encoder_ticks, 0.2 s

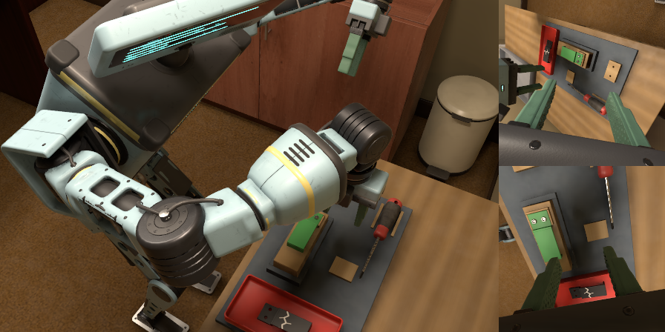R joints 142 20 -92 84 -71 96 -25, 533 -71 1026, 1 1 -100, 100 -1 1, 50. L joints 125 54 -53 109 -54 88 -112, 430 170 1136, 0 -66 -75, 0 75 -66, 60. Torso joints 342. Base. Camera 652 -632 1821, -31 56 -77, 88 48 0
3665,2274,1004,3004,1237,3146,1769,50,3473,2664,1439,3291,1430,3053,769,60,342,0,0,2048

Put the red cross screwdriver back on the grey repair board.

done
